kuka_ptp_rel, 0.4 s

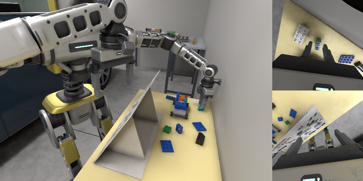R joints 100 22 -75 110 -74 104 -88, 339 -35 321, 0 0 -100, 0 -100 0, 110. L joints 78 72 -105 67 97 -65 38, 412 548 43, -1 0 -100, 69 -72 -1, 36. Torso joints 409. Base. Camera 690 -303 532, -62 64 -45, 71 70 3

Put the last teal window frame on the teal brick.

R: PTP_REL {A1 -0.10, A2 0.03, A3 -0.08, A4 0.13, A5 -0.12, A6 -0.10, A7 0.05}
L: PTP_REL {A1 -3.24, A2 -1.19, A3 1.41, A4 -1.74, A5 0.34, A6 1.76, A7 -0.63}
SET_torso({t1 1.1})
